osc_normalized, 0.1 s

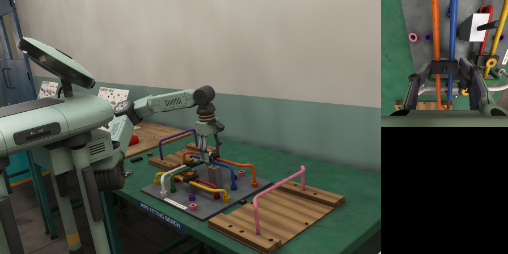R 646 -80 116, 0 0 -100, -100 0 0, 65. Base. Camera -290 -1213 652, 58 77 -27, 77 -62 -13

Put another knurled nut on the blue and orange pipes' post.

[0.000, 0.000, 0.037, 0.000, 0.000, 0.000, -0.09, 0.000, 0.000, 0.000]
